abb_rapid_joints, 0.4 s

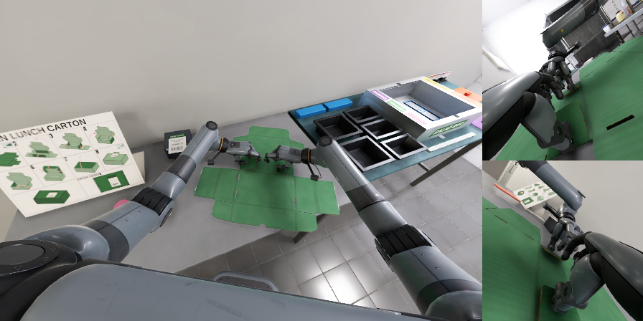R joints 30 28 -27 71 103 -59 -79, 599 -61 830, 11 50 -86, 17 84 51, 25, tips 16 18 107, 27 76 108, 6 44 75, -13 40 67. L joints 33 13 -12 60 88 -73 -83, 601 29 826, 4 -53 -85, -8 85 -53, 26, tips 17 -18 107, 27 -76 109, 6 -44 75, -13 -41 67. Torso joints 698. Base. Head 8 52. Camera 121 10 1446, 61 9 -79, 14 -99 0
T_ROB_R: MoveAbsJ [30.4,28.0,-26.8,70.5,103.3,-58.9,-78.6], vmax, fine, tool0;
T_ROB_R: g_MoveTo 25.1;
T_ROB_R: Set_thumb [16.1,18.2,106.5];
T_ROB_R: Set_index [26.6,75.9,108.5];
T_ROB_R: Set_middle [5.6,43.6,74.8];
T_ROB_R: Set_ring [-13.1,40.4,66.5];
T_ROB_L: MoveAbsJ [33.4,13.2,-12.0,59.8,88.1,-73.2,-83.3], vmax, fine, tool0;
T_ROB_L: g_MoveTo 26.0;
T_ROB_L: Set_thumb [16.9,-17.7,106.9];
T_ROB_L: Set_index [26.7,-76.5,108.6];
T_ROB_L: Set_middle [5.6,-43.9,74.8];
T_ROB_L: Set_ring [-13.1,-40.5,66.9];
Set_torso [698.1];
Set_base [0.0,0.0,0.0];
Set_head [8.1,52.1];

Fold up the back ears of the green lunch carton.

T_ROB_R: MoveAbsJ [30.5,31.5,-28.7,77.1,100.2,-58.5,-71.2], vmax, fine, tool0;
T_ROB_R: g_MoveTo 27.3;
T_ROB_R: Set_thumb [18.3,15.9,107.7];
T_ROB_R: Set_index [26.4,76.0,108.5];
T_ROB_R: Set_middle [5.6,44.4,74.6];
T_ROB_R: Set_ring [-13.2,39.6,66.2];
T_ROB_L: MoveAbsJ [32.1,15.5,-14.0,68.5,84.5,-73.4,-74.8], vmax, fine, tool0;
T_ROB_L: g_MoveTo 26.8;
T_ROB_L: Set_thumb [17.0,-16.7,107.9];
T_ROB_L: Set_index [26.4,-76.1,108.5];
T_ROB_L: Set_middle [5.6,-43.8,74.7];
T_ROB_L: Set_ring [-13.2,-39.8,66.4];
